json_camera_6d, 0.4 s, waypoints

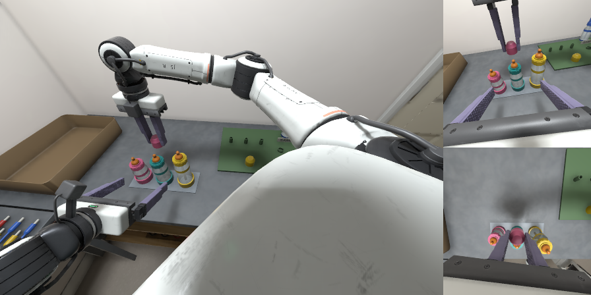R -225 -25 514, 1 70 71, 97 16 -17, 39. L -239 113 443, 10 -18 98, 99 8 -8, 128. Base. Head -47 45. Camera 529, 0 -70 -71
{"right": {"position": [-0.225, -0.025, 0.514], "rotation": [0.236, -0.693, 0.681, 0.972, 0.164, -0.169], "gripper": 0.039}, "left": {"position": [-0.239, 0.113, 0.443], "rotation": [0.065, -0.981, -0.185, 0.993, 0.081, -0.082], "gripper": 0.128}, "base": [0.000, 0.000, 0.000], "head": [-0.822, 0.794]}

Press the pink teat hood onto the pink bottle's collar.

{"right": {"position": [-0.307, 0.002, 0.494], "rotation": [-0.016, -0.715, 0.699, 1.000, -0.008, 0.015], "gripper": 0.030}, "left": {"position": [-0.239, 0.112, 0.443], "rotation": [0.065, -0.980, -0.186, 0.993, 0.081, -0.083], "gripper": 0.128}, "base": [0.000, 0.000, 0.000], "head": [-0.820, 0.793]}
